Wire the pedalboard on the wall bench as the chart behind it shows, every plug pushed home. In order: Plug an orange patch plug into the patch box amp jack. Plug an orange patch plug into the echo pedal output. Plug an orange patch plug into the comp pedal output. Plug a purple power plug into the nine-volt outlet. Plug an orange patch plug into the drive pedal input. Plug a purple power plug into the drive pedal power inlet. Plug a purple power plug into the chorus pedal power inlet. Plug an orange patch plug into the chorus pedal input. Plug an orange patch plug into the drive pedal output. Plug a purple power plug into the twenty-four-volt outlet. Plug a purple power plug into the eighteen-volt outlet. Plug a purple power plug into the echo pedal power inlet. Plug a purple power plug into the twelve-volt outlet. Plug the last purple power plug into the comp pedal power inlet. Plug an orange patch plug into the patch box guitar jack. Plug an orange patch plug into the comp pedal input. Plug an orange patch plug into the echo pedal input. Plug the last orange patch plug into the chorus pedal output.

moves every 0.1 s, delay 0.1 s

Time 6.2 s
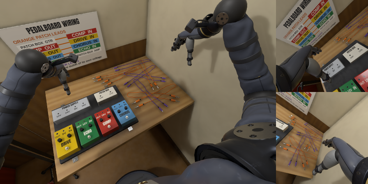C551 R546583363500600500459500591096t515488623i521606624m504606625r487607622l472604602e604589307 L417607342500600500541500409096t515512623i521394624m504394625r487393622l472396602e394598257 E477551

hold
R500508503e506498495
R499521507e511498489
R498534511e507507487
R497545515
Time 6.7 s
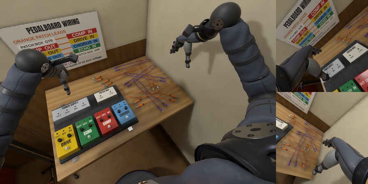C551 R546589365501600500459500591096t515488623i521606624m504606625r487607622l472604602e607588305 L417607342500600500541500409096t515512623i521394624m504394625r487393622l472396602e394598257 E477551

R497551518
R497552518
R497551518
R497551518
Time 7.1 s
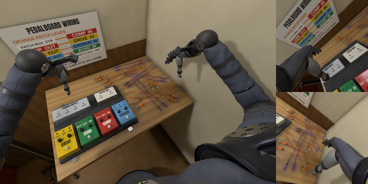C551 R545614373501600500459500591096t515488623i521606624m504606625r487607622l472604602e605598299 L417607342500600500541500409096t515512623i521394624m504394625r487393622l472396602e394598257 E477551

R497551517
R497551517
R496551518
R496552518
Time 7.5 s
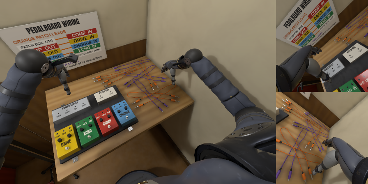C551 R543636381501600500459501591096t515488623i521606624m504606625r487607622l472604602e599607297 L417607342500600500541500409096t515512623i521394624m504394625r487393622l472396602e394598257 E477551

R496551518
R497550518
R497544516
R497534512
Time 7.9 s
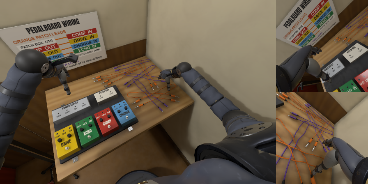C551 R542656388501600500459501591096t515488623i521606624m504606625r487607622l472604602e593612297 L417607342500600500541500409096t515512623i521394624m504394625r487393622l472396602e394598257 E477551

R498519507
R499507503
hold
hold
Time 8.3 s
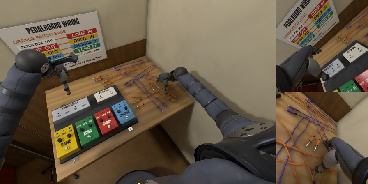C551 R541663391501600500459500591096t515488623i521606624m504606625r487607622l472604602e589614298 L417607342500600500541500409096t515512623i521394624m504394625r487393622l472396602e394598257 E477551

R499499501500501501500
R494499507500505502500
R488498514500509504500
R483497521500512506500
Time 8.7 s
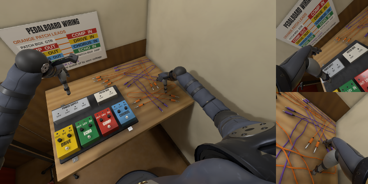C551 R539663393498600500464499593096t515488623i521606624m504606625r487607622l472604602e587615299 L417607342500600500541500409096t515512623i521394624m504394625r487393622l472396602e394598257 E477551

R479496525500515507500
R477496527500517507500
R477497527500517507500
R477497527500517507500
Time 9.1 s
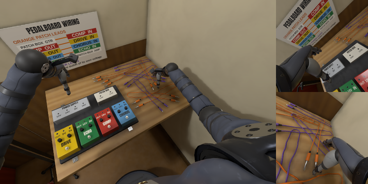C551 R529662405486599501489497599096t515488623i521606624m504606625r487607622l472604602e571617307 L417607342500600500541500409096t515512623i521394624m504394625r487393622l472396602e394598257 E477551

R477496527500517507500
R477496527501517508500
R477497527501517508500
R478497526500517507500
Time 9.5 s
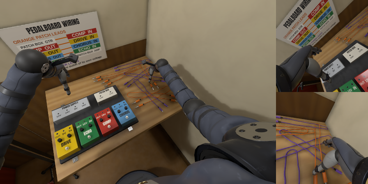C551 R520660416476597505512497599096t515488623i521606624m504606625r487607622l472604602e559615312 L417607342500600500541500409096t515512623i521394624m504394625r487393622l472396602e394598257 E477551

R478496525500516507500
R481497521500513505500
R487498515501509504500
R494499508501505502500
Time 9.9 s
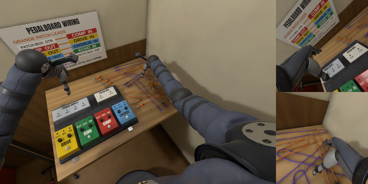C551 R510659426469594511534500594096t515488623i521606624m504606625r487607622l472604602e542604321 L417607342500600500541500409096t515512623i521394624m504394625r487393622l472396602e394598257 E477551

hold
hold
R500500499
hold
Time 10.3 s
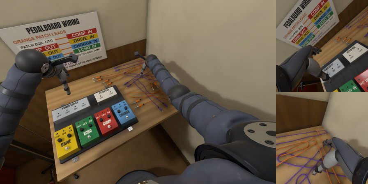C551 R509659427468594512536500593096t515488623i521606624m504606625r487607622l472604602e541603322 L417607342500600500541500409096t515512623i521394624m504394625r487393622l472396602e394598257 E477551

L498501499
L496504499502499499500
L492509498504498498500
L487513496506498498500e498517481
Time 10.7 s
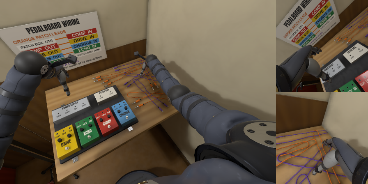C551 R509659427468594512536500593096t515488623i521606624m504606625r487607622l472604602e541603322 L416609342501600502541501409096t515512623i521394624m504394625r487393622l472396602e394599256 E477551

L482516494508497498500e498522474
L477519491510496499500e496523467
L474520488512496500500e496523461
L471519484512496501500e497523456
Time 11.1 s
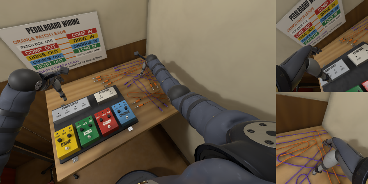C551 R509659427468594512536500593096t515488623i521606624m504606625r487607622l472604602e541603322 L406617338502598517546514413096t515512623i521394624m504394625r487393622l472396602e392610240 E477551

L469517479512496502500e497520452
L469514476512496504500e498516449
L470511473512497507500e499512448
L473507471512499509500e499508448
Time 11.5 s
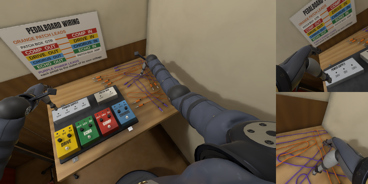C551 R509659427468594512536500593096t515488623i521606624m504606625r487607622l472604602e541603322 L394623330497594533550530419096t515512623i521394624m504394625r487393622l472396602e391616225 E477551

L477503471510500509500e499503451
L482499473509501510500e499499456
L487496476508502510500e500496461
L492495479506503509500e500495467
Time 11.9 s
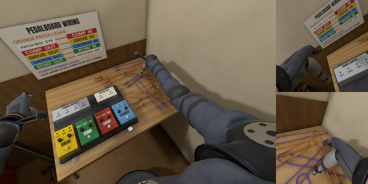C551 R509659427468594512536500593096t515488623i521606624m504606625r487607622l472604602e541603322 L384623319483587547543549424096t515512623i521394624m504394625r487393622l472396602e391617203 E477551

L495495482504503508500
L498496487503503506500
L499497492502502504500
L500499496501501502500
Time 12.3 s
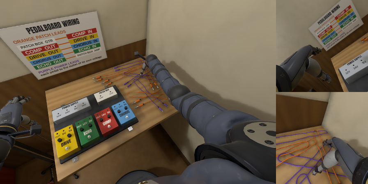C551 R509659427468594512536500593096t515488623i521606624m504606625r487607622l472604602e541603322 L382620312477581553534558426096t515512623i521394624m504394625r487393622l472396602e391615191 E477551

hold
L500500500
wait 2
L501489498503500501500
L503478496507500503500
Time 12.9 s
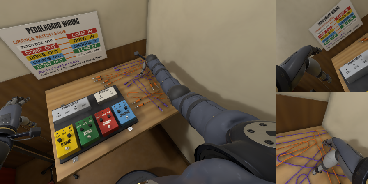C551 R509659427468594512536500593096t515488623i521606624m504606625r487607622l472604602e541603322 L382620311476581554533559426096t515512623i521394624m504394625r487393622l472396602e391614189 E477551

L505469494510500504500
L507463493511500505500
L507460492512500505500
L506460492512500505500
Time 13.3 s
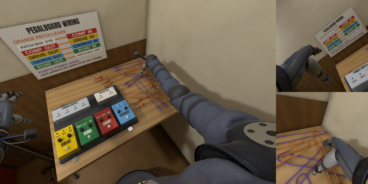C551 R509659427468594512536500593096t515488623i521606624m504606625r487607622l472604602e541603322 L384607309472572564529570435096t515512623i521394624m504394625r487393622l472396602e393616187 E477551

L505460493513500505500e505504498
L506462494512500505500e505504500
L505469495510500504500e505504502
L503477496507500503500
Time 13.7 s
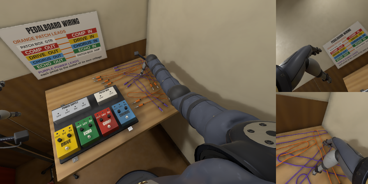C551 R509659427468594512536500593096t515488623i521606624m504606625r487607622l472604602e541603322 L386589307467556576523583449096t515512623i521394624m504394625r487393622l472396602e396617186 E477551

L502488498504500502500
hold
L500500500
hold
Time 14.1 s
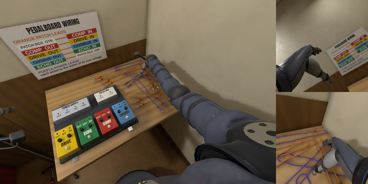C551 R509659427468594512536500593096t515488623i521606624m504606625r487607622l472604602e541603322 L387583306465550579520587454096t515512623i521394624m504394625r487393622l472396602e397618186 E477551

B500500501
B500500510
B500500526
R498499500 L499500499 B500500544
L497500498 B500500557
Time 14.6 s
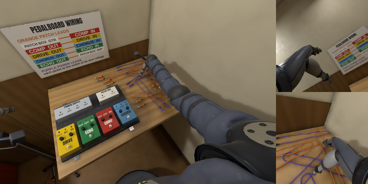C551 R509659427468594512536500593096t515488623i521606624m504606625r487607622l472604602e540603322 L387583306465550579520587454096t515512623i521394624m504394625r487393622l472396602e396618186 E477551

R497499499 B500500563
B500500562
B500500555
L502500500 B500500542
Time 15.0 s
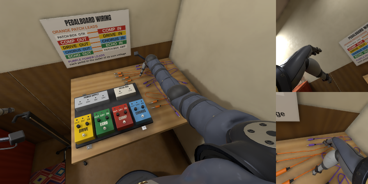C551 R509659427469594512536500593096t515488623i521606624m504606625r487607622l472604602e541603322 L387583305465550579520587454096t515512623i521394624m504394625r487393622l472396602e397618186 E477551

B500500525
R502500500
R503500500 L502499502
hold
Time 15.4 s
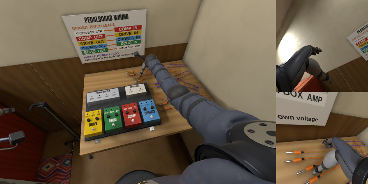C551 R509659427469594512536500593096t515488623i521606624m504606625r487607622l472604602e541603322 L387583305465550579520587454096t515512623i521394624m504394625r487393622l472396602e397618186 E477551

hold
hold
hold
R500500500
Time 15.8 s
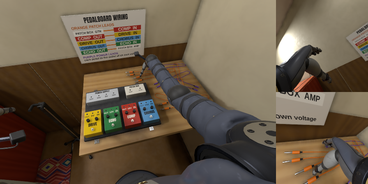C551 R509659427468594512536500593096t515488623i521606624m504606625r487607622l472604602e541603322 L387583306465550579520587454096t515512623i521394624m504394625r487393622l472396602e397618186 E477551

hold
hold
hold
hold
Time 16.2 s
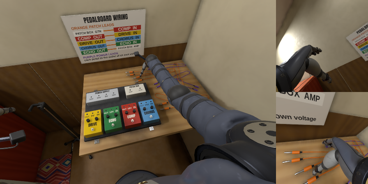C551 R509659427468594512536500593096t515488623i521606624m504606625r487607622l472604602e541603322 L387583306465550579520587454096t515512623i521394624m504394625r487393622l472396602e397618186 E477551

Ri498500500m500487500r500495501
Ri496500500m500461491r500472499l501485506
Ri495500500m501443468r501440477l505454502
Rm502453453r502441452l507437478
Ri498500500m502476459r504465447l506452454
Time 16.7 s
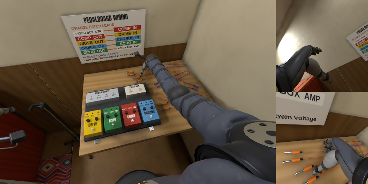C551 R509659427468594512536500593078t515488623i517605624m505556606r486560612l473572609e541603322 L387583306465550579520587454096t515512623i521394624m504394625r487393622l472396602e397618186 E477551

Rr502492467l504480458
Rl501499479
Rr500500497l500502494
R500496500500498500500t500506501i500494501l501501496
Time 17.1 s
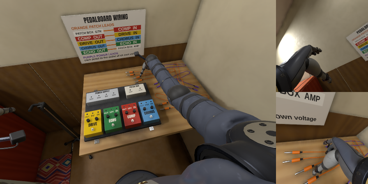C551 R509659427468594512536500593072t515488623i516605624m506543575r490540567l478539563e541603322 L387583306465550579520587454096t515512623i521394624m504394625r487393622l472396602e397618186 E477551

R500485500500494500500t500512501i500489501r500500499
R501472500500489501500t500513501i500488501
R501462501500485501500t500511498i499487493
R501457501500482501500t500511492i500486487
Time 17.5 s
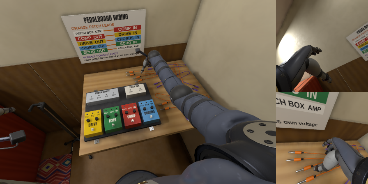C551 R510651427467594508525500597053t515500624i516593625m506543574r490540566l479539559e544604322 L387583306465550579520587454096t515512623i521394624m504394625r487393622l472396602e397618186 E477551

R502457499500481501500t500513484i500487483
R504462497500482501500t500510485i501490489
R508468495500482501500t501511489i501490495
R512476491500481501500t501511496i501490499
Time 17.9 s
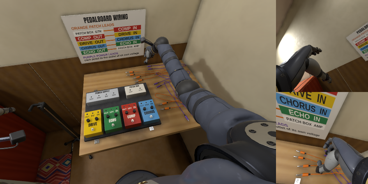C551 R511632425465594498494500600028t516516608i516575608m506543574r490540566l479539559e551598326 L387583306465550579520587454096t515512623i521394624m504394625r487393622l472396602e397618186 E477551

R516484487500481502500t502510498i501494499
R519491485500482502500t500503500i500496500
R521497483499482501500i500498500
R522499481499481501500
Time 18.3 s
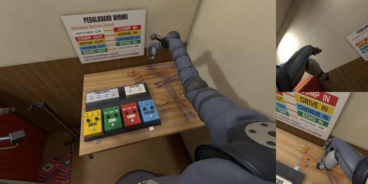C551 R519627419465593488467500594017t517524607i517568608m506543574r490540566l479539559e558597326 L387583306465550579520587454096t515512623i521394624m504394625r487393622l472396602e397618186 E477551

R523500480500481501500t500502500
R523500481500482501500t500501499i500498499
R523500481499482501500t501504498i501496498m500500498r500500498l500500499
R523500481499481501500t501500500i500499500m500501500r500500499l500499500
